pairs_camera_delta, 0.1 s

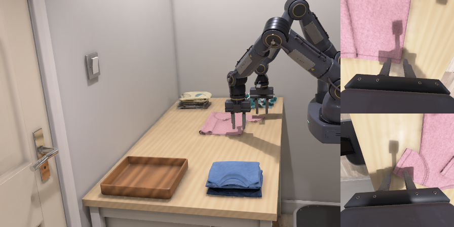R 459 -11 1998, 8 95 29, -96 -1 29, 36. L 310 58 1806, 8 95 29, 96 0 -28, 33. Base. Camera 634, -8 -96 -28

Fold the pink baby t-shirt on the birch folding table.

R: position x=+2 y=+1 z=-1 rotation rx=+0.0 ry=+0.0 rz=-0.1 | L: position x=+2 y=+2 z=+0 rotation rx=+0.0 ry=+0.1 rz=+0.0 | base forward=+0 left=+0 turn_left=+0.0
